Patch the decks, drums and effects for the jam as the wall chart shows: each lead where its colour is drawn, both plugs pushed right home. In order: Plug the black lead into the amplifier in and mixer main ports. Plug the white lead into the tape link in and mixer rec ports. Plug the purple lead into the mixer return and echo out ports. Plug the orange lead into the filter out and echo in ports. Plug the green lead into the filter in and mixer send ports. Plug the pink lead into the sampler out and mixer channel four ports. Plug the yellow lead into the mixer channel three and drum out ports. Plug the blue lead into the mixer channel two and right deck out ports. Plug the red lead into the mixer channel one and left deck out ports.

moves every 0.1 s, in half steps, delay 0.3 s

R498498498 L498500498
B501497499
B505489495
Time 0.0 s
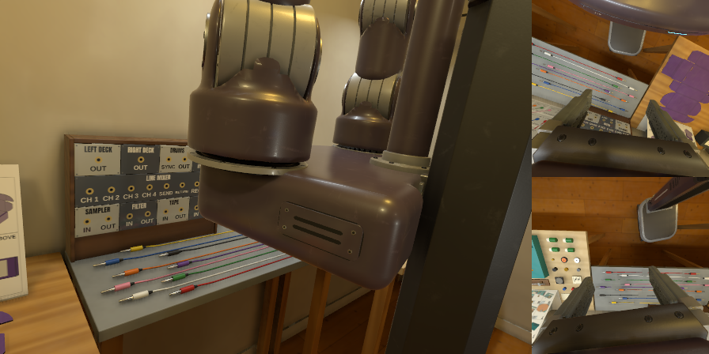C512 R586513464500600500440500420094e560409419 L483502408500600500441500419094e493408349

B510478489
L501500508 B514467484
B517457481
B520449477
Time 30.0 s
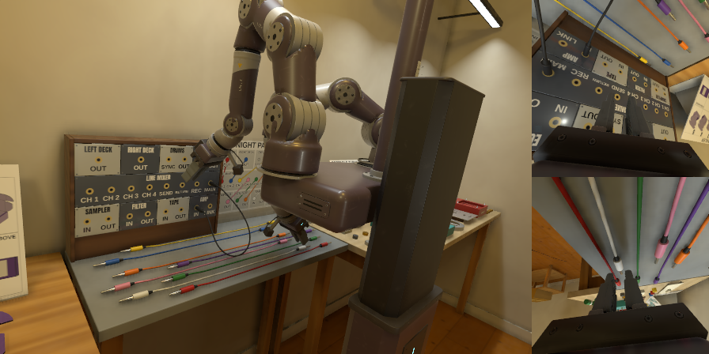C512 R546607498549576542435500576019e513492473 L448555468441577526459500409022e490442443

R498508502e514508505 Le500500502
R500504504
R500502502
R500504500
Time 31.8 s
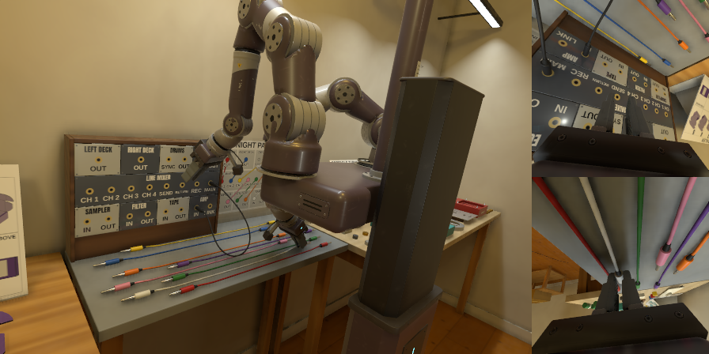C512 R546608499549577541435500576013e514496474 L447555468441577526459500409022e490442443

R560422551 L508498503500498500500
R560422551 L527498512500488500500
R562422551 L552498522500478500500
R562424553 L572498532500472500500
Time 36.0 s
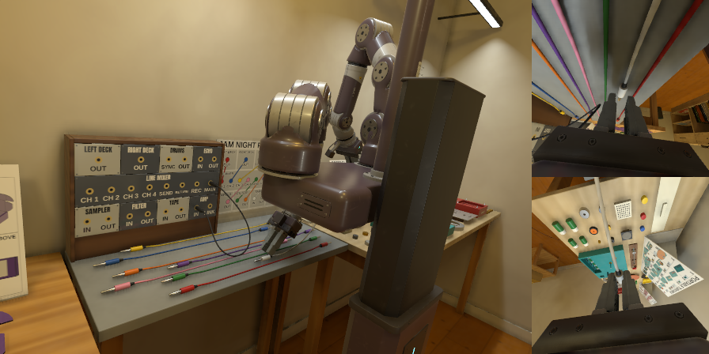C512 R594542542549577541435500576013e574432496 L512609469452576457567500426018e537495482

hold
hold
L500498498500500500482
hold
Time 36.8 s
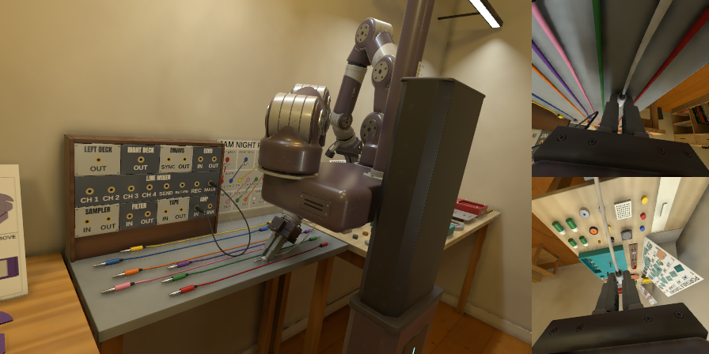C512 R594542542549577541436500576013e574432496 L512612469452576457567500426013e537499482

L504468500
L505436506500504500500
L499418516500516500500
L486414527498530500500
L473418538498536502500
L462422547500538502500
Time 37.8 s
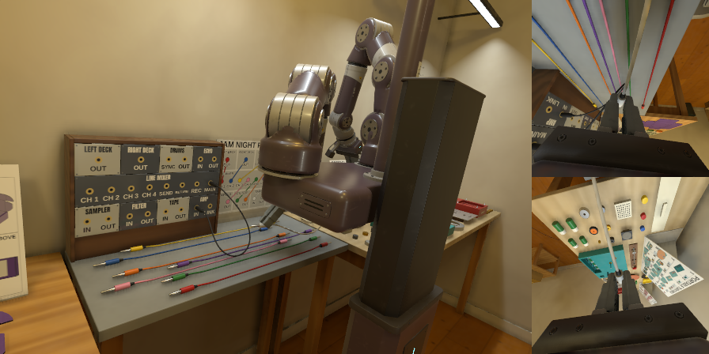C512 R594542542549577541436500576013e574432496 L507586480442577473542500409013e536476478

R466502501500488500500 L456424546502538502500
R433506504500476500500 L452426544500540502500
R409510508500468500500 L441432529500540502500
R397512509500462502500 L431440510502538502500
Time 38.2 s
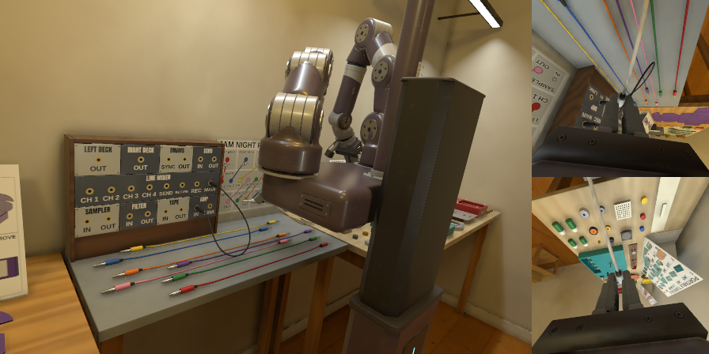C512 R593542542549577542435500576013e574432496 L498571491437577491515500401013e530463473

R393512507500460502500 L423456483502538504500
R392512501500460502500 L421472461500538504500
R390512491500458502500 L424486445500536502500
R391510481500458502500 L427496438500536502500
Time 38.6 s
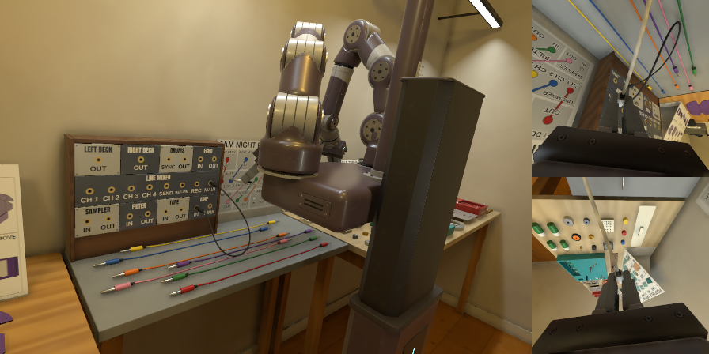C512 R573545545538576552418501558013e566435496 L485557497437577510485501401013e521450465

R394510471500460502500 L427498436500538502500
R399510461500460502500 L429498436500538500500e420490449
R402508452500458502500 L429500434498536500500
R406506444498460502500 L431500438500536502500
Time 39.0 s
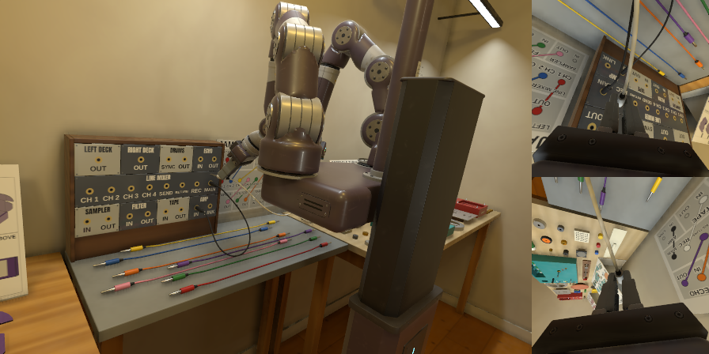C512 R550548543521576561405501531013e556438494 L468555486441576527458500409013e508443455

R411506438498460502500 L431506438500538502500
R413506433500460502500 L435516442498534502500
R416506431500460502500 L446548455498520500500
R415506433498460500500 L460578471500508500500
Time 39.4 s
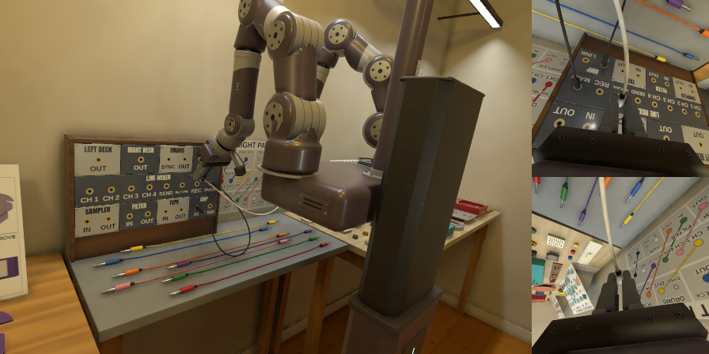C512 R528550533502577564400501502013e548440487 L452555473452577543434500425013e490442442

R415506433498458500500 L477596490
R415506433498458502500 L490600503
R416506431498460502500 L499586506
R416504431500460502500 L502564504
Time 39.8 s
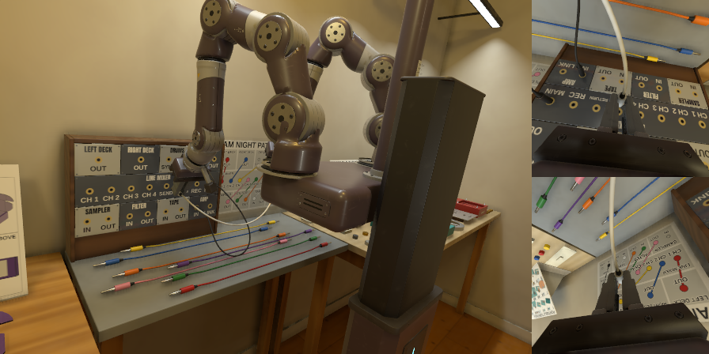C512 R509552519484576562404501473013e542441478 L441568465459577549424501435013e471451434

R418504429500460502500 L504534500
R419504431500462502500
R431504442498474502500
R448502455498488500500
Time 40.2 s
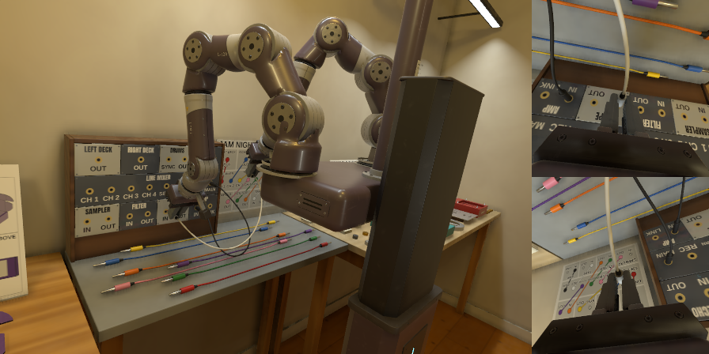C512 R490553504466576555416501446013e537444471 L440585466458577549425501434013e461470439

R472498476 L502498502
R493498491
R502498498
hold
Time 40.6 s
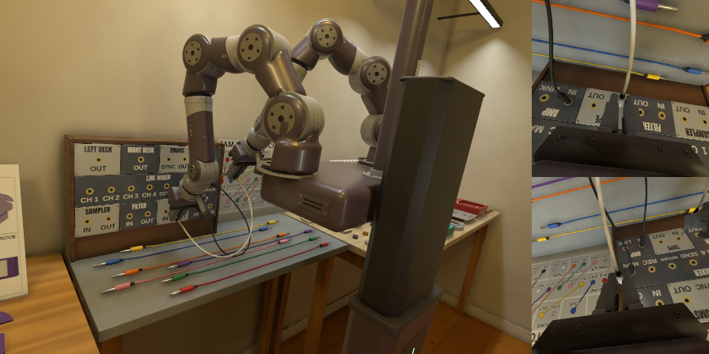C512 R476555493459577549424501434013e532447466 L440586466458577549425500434013e461472440

hold
hold
R504498502 L504498500
R506498502
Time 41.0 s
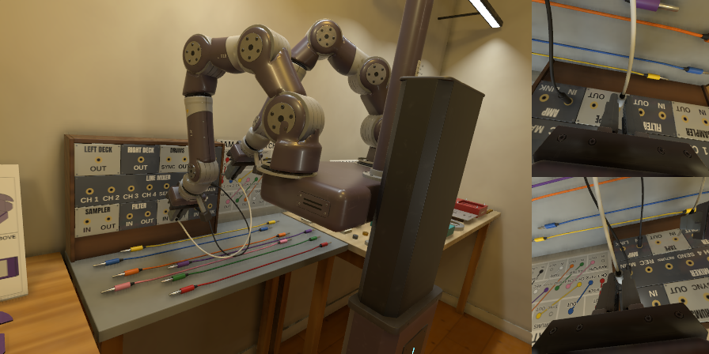C512 R476555493458577548425500434013e532448466 L440586466458577549425500434013e461472440

hold
hold
hold
L498500506500498500500
L493500509498496498500
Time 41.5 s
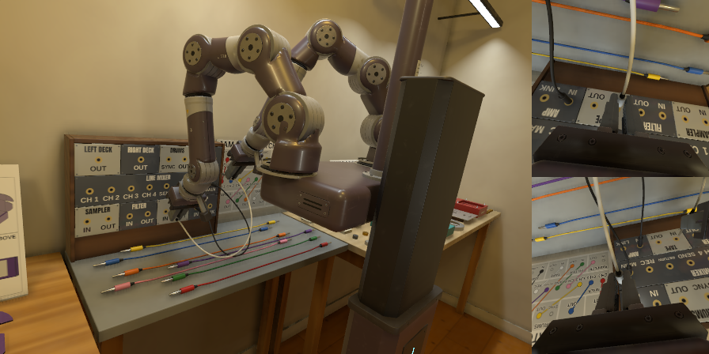C512 R476555493458577548425500434013e532448466 L440586466458577549425500434013e461472440

L491500513
L491498515
L491498515
L491496513
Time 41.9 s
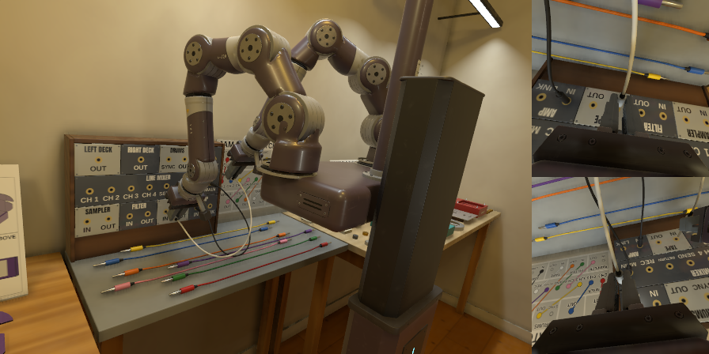C512 R476555493458577548425501434013e532448466 L439586468458577547426501433013e461472441

hold
L500498502
L502498500
hold
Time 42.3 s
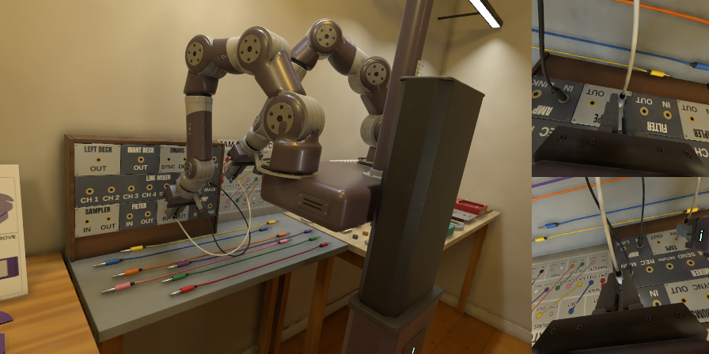C512 R476555493458577548425501434013e532448466 L436586470458578547426501433013e462471443

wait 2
L495498508
L489498515
L486498521
L482498523
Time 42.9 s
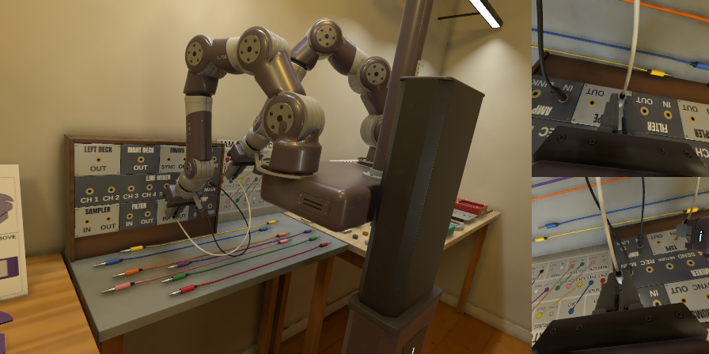C512 R476555493458577548425501434013e532448466 L436586471458578547426501433013e462472443

L482496525
L478496526
L482496523
L489496515
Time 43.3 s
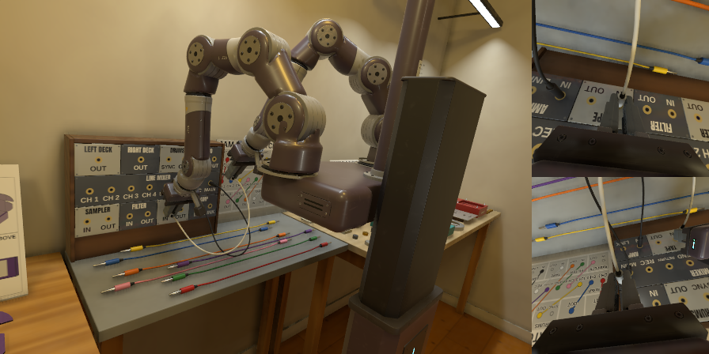C512 R476554493458577549425501434013e532448466 L434586474459578546426501433013e462471444

hold
hold
L493496509
L498498504504500504514
L498498504504500504510
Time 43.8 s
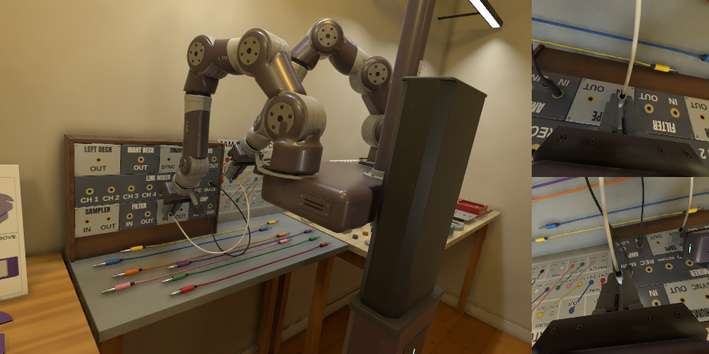C512 R476554493458577549425501434013e532448466 L432586475459579546426501433013e462471445

L504496496
L513472485
L522448472
L524434452500502500500
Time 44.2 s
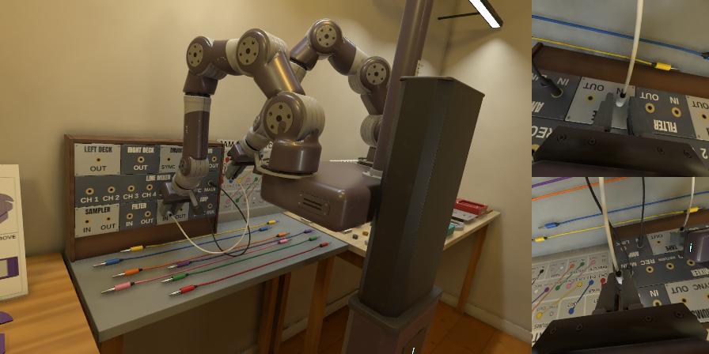C512 R476555494458577548425500434013e532448466 L432586476458578547426500433022e462472445

R500498498 L523430438
R480498480 L520434427500502502500
R457502462 L519438421
R438514453 L519438419
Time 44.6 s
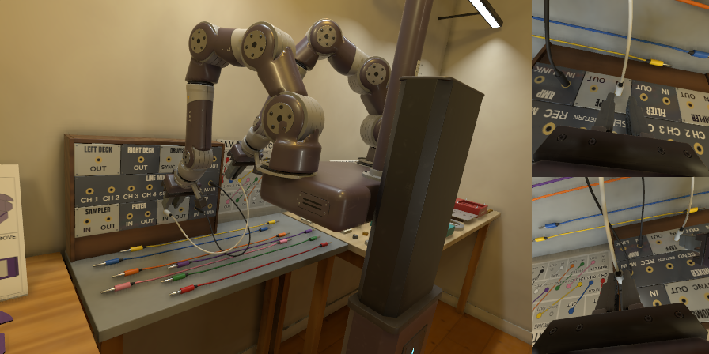C512 R476555493458577548425501434013e532448466 L435577469458577547425500433023e464463439

R433528456 L517440423
R450540476 L515452437
R472544496 L514464453
R490528505 L508478475
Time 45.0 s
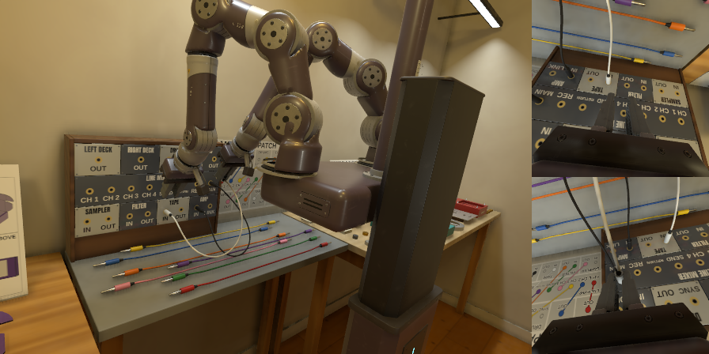C512 R467556487459577549424501435013e527452462 L439563453458577548425500434023e469449423

L505492492
R504500500
hold
hold
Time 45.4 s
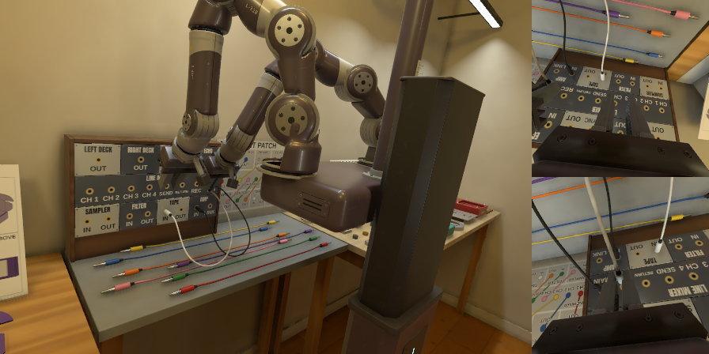C512 R460565484458577549425501434013e520460460 L441555443458577548425500434023e474441413

hold
R497498510
R491498517
R488498519
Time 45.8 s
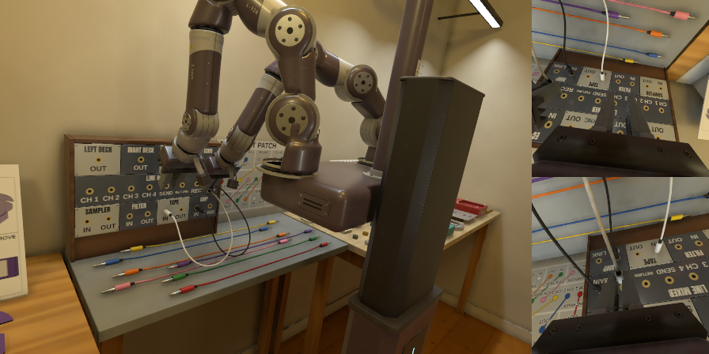C512 R460565484458577548425501434013e520461460 L441555443458577548425500434023e474441413

R489498517
R489496515
R491496511
R495498508
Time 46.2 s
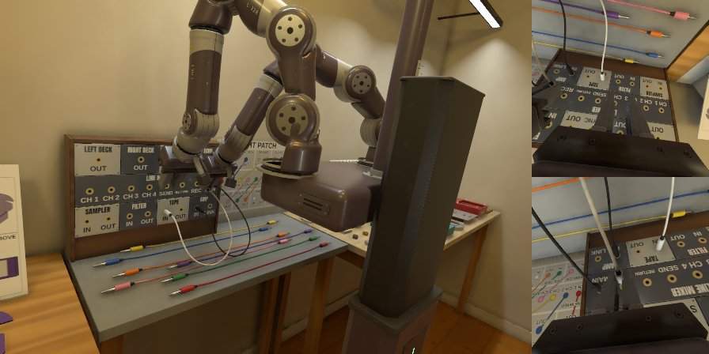C512 R458565487458577548425501434013e519461462 L441555443458577548425500434023e474441413

hold
hold
hold
R495498508
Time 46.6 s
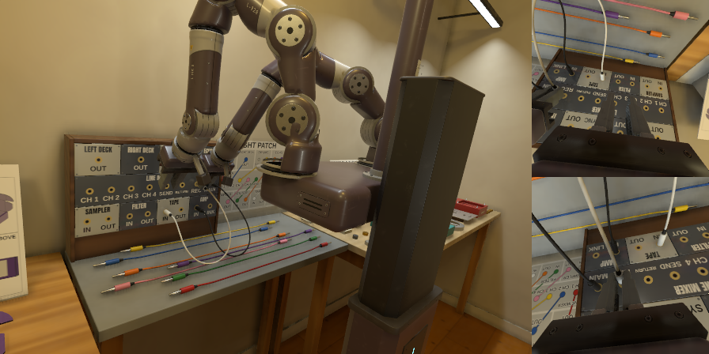C512 R455565490458577548425501434013e519462464 L441555443458577548425500434023e474441413

R489498515
R482498521
R482498523
R478498526
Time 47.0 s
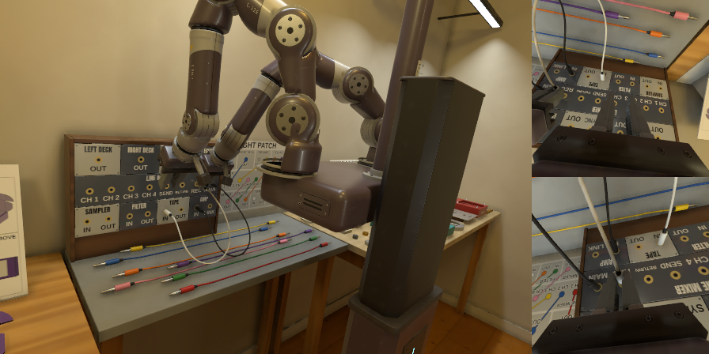C512 R455565491459577548425501434013e518462464 L441555442458577548425500434023e474441413

R478498526
R484498519
R484498519
hold
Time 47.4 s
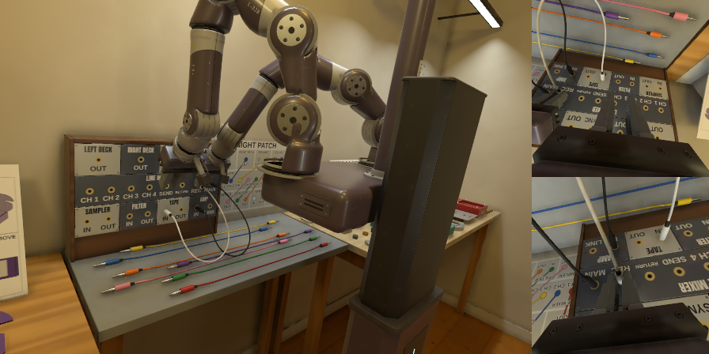C512 R452565494459578548425501434013e517464466 L441555442458577548425500434023e474441413

hold
R491496509
R498496504504502504514
R500496502504500504510
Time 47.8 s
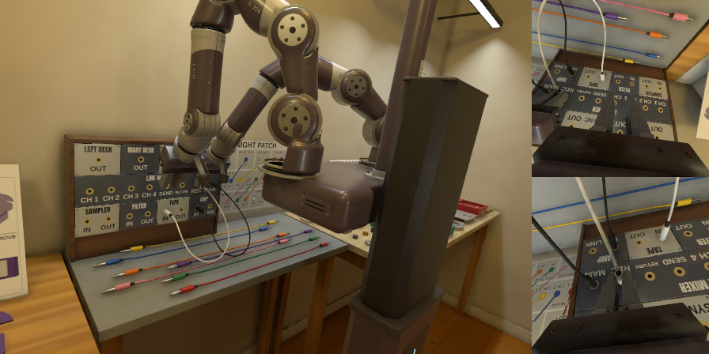C512 R452565494459578547425501434013e517464467 L441555442458577548425500434023e474441413

R502500500502500502500
hold
R508492497
R523474494
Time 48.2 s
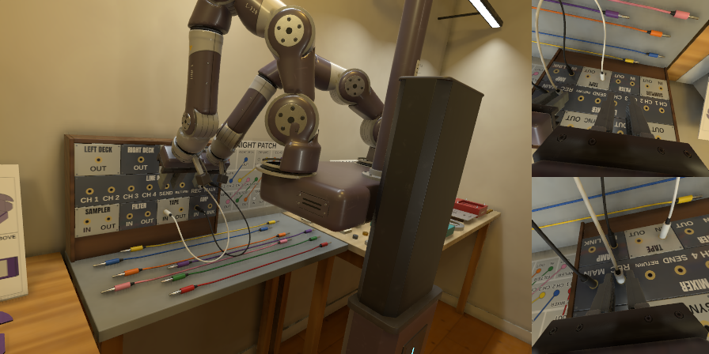C512 R451565494459577548425501434023e517463466 L440555443458577548425500434023e474441413

R541458493
R564458507500508500500
R580468523500516498500 L504498502
R586482531500526498500 L507498511502498502500
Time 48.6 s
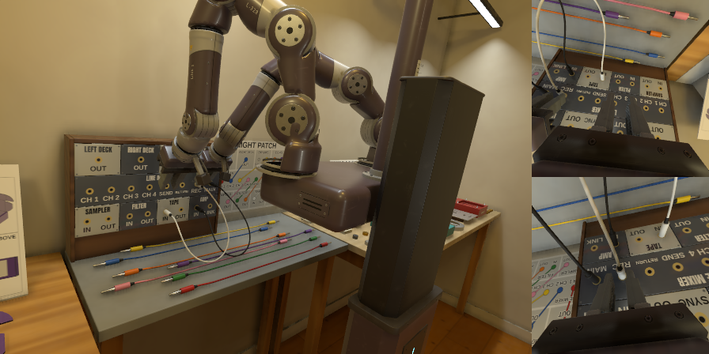C512 R454561493458577548425500434023e519461466 L441555443458577548425500434023e474441413

R583492537500534500500 L512498521502494500500
R581498539500538500500 L516496529500490500500
R581498541500538498500 L519498534500488500500
R583502541500538498500 L523498540500486500500
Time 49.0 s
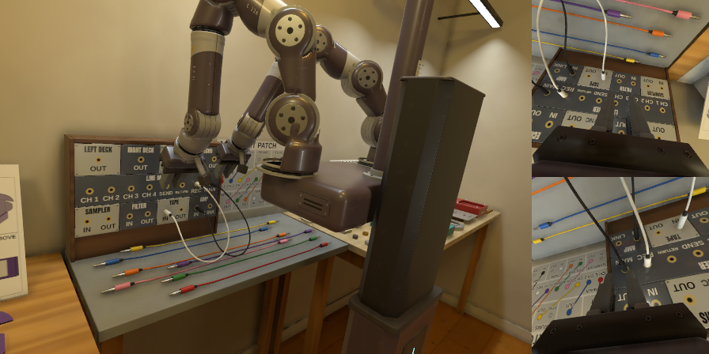C512 R470555498465577554416500445023e526451467 L441555444457576548426500433023e474442414

R581508539500538498500 L525498542500486500500
R579512539502540498500 L526498544500486500500
R579518539502540498500 L526496544502484500500
R577524537500538500500 L526498544502484500500
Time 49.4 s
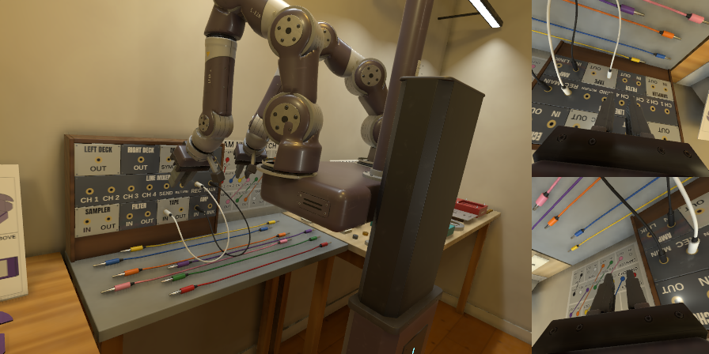C512 R487556506481577561405500470023e530449469 L445555452453577543433500426023e479441422

R575528536500536500500 L524498546500486500500
R573532536500538500500 L524498546500486500500
R571536534500538500500 L526498544500484500500
R570536532500536498500 L527498542500484500500
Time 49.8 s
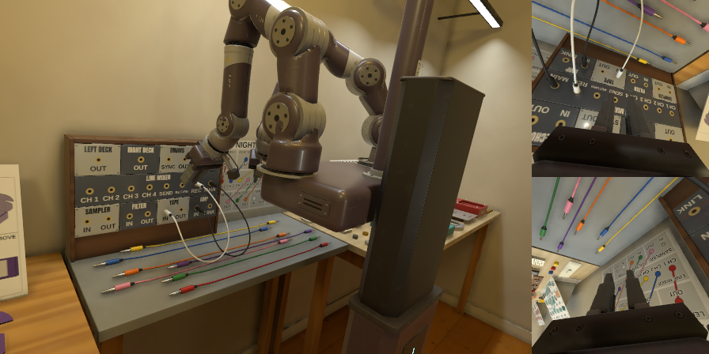C512 R503560514499577564400500498023e529450473 L450555462448577537442500419023e486442433

R570536532500536498500 L525498540502486500500
R568534532502536500500 L521498536502488498500
R568536532502536500500 L520498530500490498500
R568536532500536500500 L516498523500492500500
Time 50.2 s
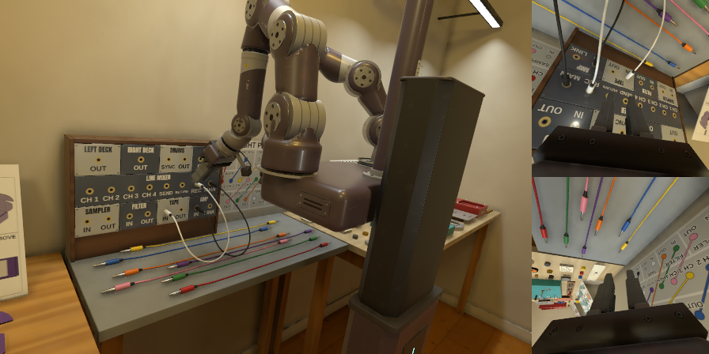C512 R519568521517577562403501526023e527455480 L455555471443577531452499412023e494442443

R568536532500536500500 L510498519500494500500
R568536532500536500500 L507498511
R566536530500536500500 L504498502
R566540530502532500500
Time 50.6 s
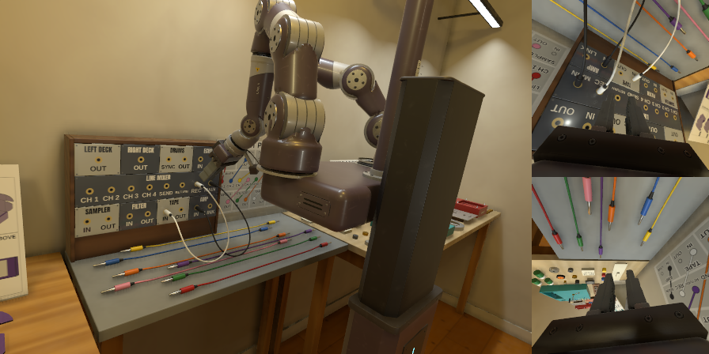C512 R534577528533577555414501551023e525462490 L459555477441577526459500409023e498442448

R566546530502526500500
R560560529500516500500
R552572526
R533568517
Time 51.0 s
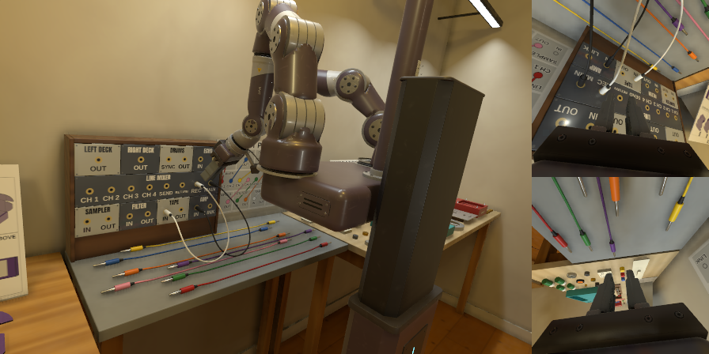C512 R548586535547576545430500572023e527471502 L459555479442577526459500409023e499442449

R513554507
R504530500
hold
hold
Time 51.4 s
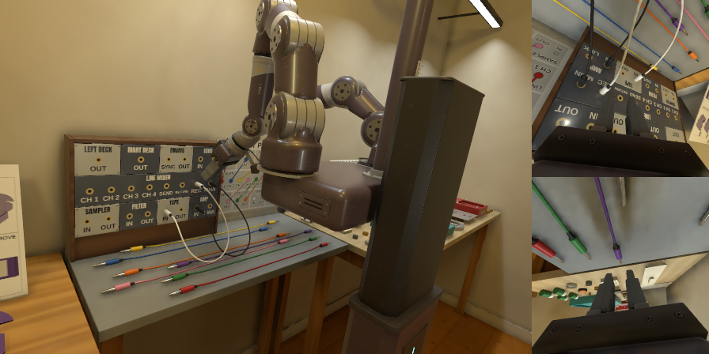C512 R558600540549576542434501575023e530485513 L459555479442577526459500409023e499442449

hold
hold
hold
R498500498
hold
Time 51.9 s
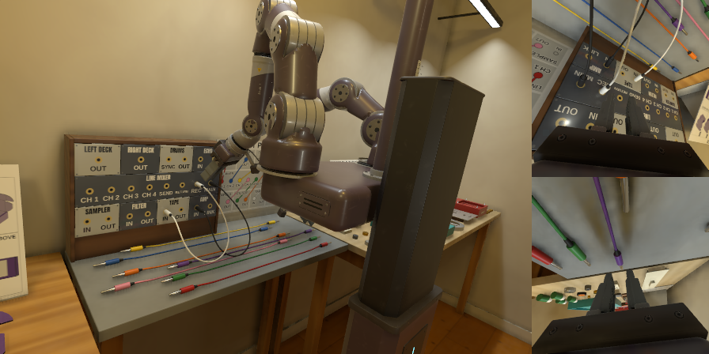C512 R558603540548577542434501575023e530489514 L459555478442577526459500409023e499442449

R500498498
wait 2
R500512498
R498526498
R500530498
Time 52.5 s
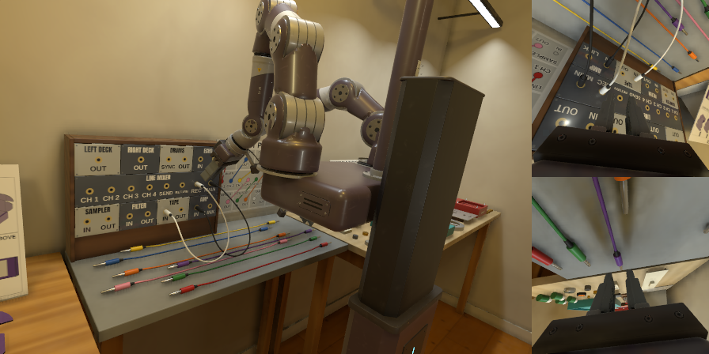C512 R558603540548577542434501575023e529489514 L459555479442577526459500409023e499442449

R500528498
R500524498
R500518498
hold
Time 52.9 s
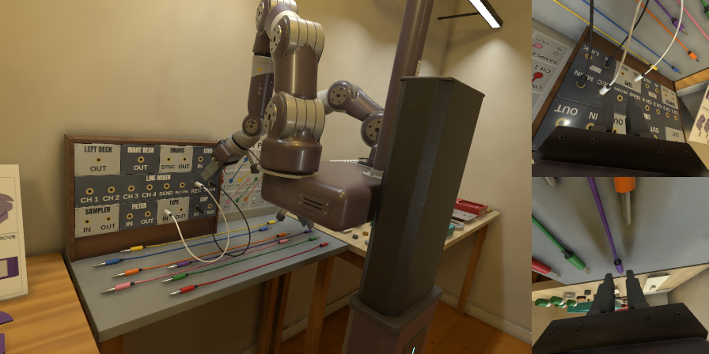C512 R557608540549576542434501575023e529494514 L459555479442577526459500409023e499442449

R500502498
hold
hold
R502498500500500502478
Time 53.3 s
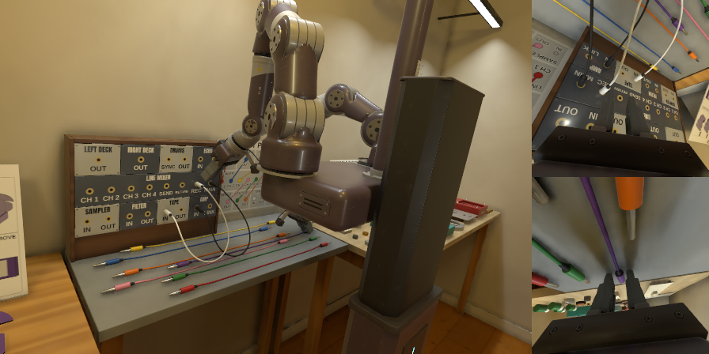C512 R557612540549576542434501575023e528498514 L459555479442577526459500409023e499442449

hold
hold
hold
hold
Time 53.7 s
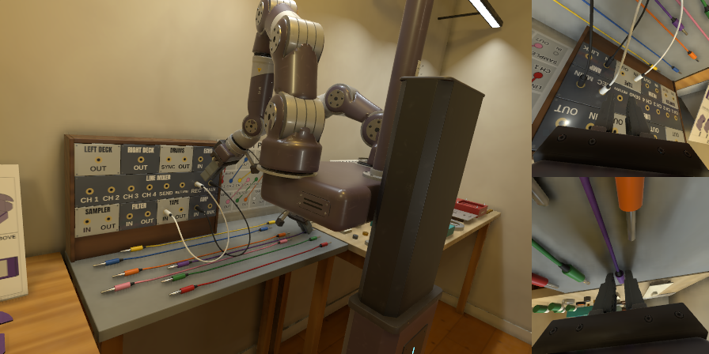C512 R557612540548577542434500575013e529498514 L459555479442577526459500409023e499442449

hold
R510468505
R519434514 L504498500502498500496
R526412520 L527498508502486500500
R534402527 L553498516500474500500
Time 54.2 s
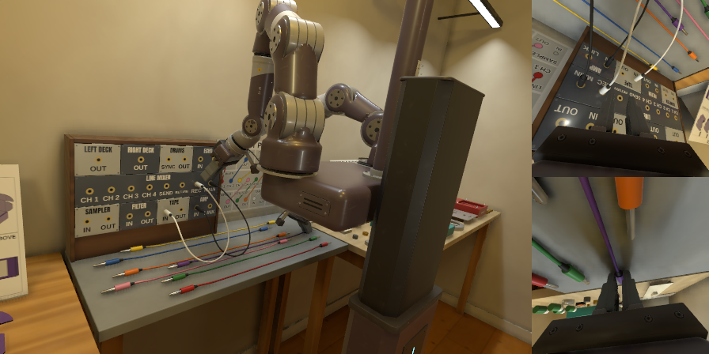C512 R558611540548577542434500575013e529498514 L459555479442577526459500409023e499442449

R538398529 L566498524500466500500
R540398529 L572498524500464500500
R538396529 L574500524500462500500
R538396529502502496500 L572500524500462498500
